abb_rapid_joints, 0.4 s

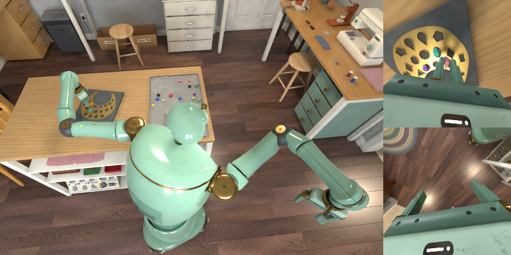R joints 129 13 62 108 15 132 3, 257 -565 193, 0 0 -100, 0 100 0, 110. L joints 108 129 -79 86 134 -124 -6, 153 718 55, 2 0 -100, 11 99 0, 15. Torso joints 147. Base. Camera -139 -261 1009, 45 30 -84, 56 -83 0
T_ROB_R: MoveAbsJ [128.8,12.7,62.2,108.2,15.2,131.7,2.7], vmax, fine, tool0;
T_ROB_R: g_MoveTo 110.0;
T_ROB_L: MoveAbsJ [108.1,128.6,-78.7,85.5,133.8,-124.4,-5.6], vmax, fine, tool0;
T_ROB_L: g_MoveTo 14.8;
Set_torso [146.8];
Set_base [0.0,0.0,0.0];

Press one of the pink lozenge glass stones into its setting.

T_ROB_L: MoveAbsJ [108.9,129.3,-79.7,84.0,132.0,-123.5,-7.0], vmax, fine, tool0;
T_ROB_L: g_MoveTo 7.9;
Set_base [0.1,-0.1,0.0];
